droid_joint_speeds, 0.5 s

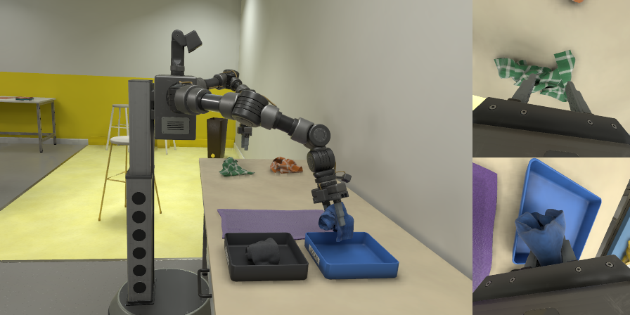R joints 94 59 -122 56 -54 -4 -118, 563 -726 926, 21 -37 -91, 45 -79 42, 29. L joints 106 43 -118 125 -69 0 -6, 431 290 967, 0 0 -100, 9 -100 0, 60. Torso joints 782. Base. Camera 56 -1819 1385, 15 96 -22, 99 -14 5

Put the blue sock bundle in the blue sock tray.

[-0.35, -0.24, -0.04, -0.67, 0.25, 0.39, -0.14, 0.74, 0.00, 0.00, 0.00, 0.00, 0.00, 0.00, 0.00, 0.46, 0.000, 0.000, 0.000, 0.000]
